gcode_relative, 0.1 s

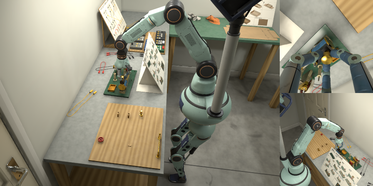R 501 -19 1008, 0 0 -100, 97 25 0, 20, tips 0 -17 147, 16 9 148, -16 9 147. Base. Camera 266 1120 1853, 8 -76 -65, -99 -12 3

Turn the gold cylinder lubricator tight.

G91 G1 X0.0 Y0.0 Z0.0 A0.0 B0.0 C0.0 S4.5
M100 (thumb) 0.0 1.2 -1.5
M100 (index) -3.8 -2.7 -1.7
M100 (middle) 2.4 -1.6 -2.6
